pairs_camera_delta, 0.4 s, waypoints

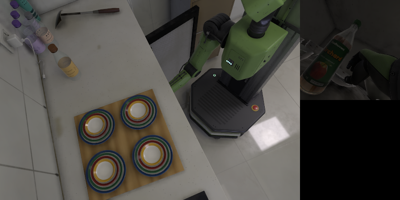R -109 152 1252, -55 74 40, -55 4 -83, 24, tips 15 27 125, 24 66 125, 6 67 125, -10 40 66. Base. Camera 1254, -11 -41 -90

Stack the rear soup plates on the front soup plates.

position x=-14 y=+31 z=+32 rotation rx=-1.0 ry=-0.6 rz=+0.6 thumb thumb_x=+0 thumb_y=+0 thumb_z=+0 index index_x=+0 index_y=+0 index_z=+0 middle middle_x=+0 middle_y=+0 middle_z=+0 ring ring_x=+0 ring_y=+0 ring_z=+0 | base forward=+0 left=+0 turn_left=+0.0
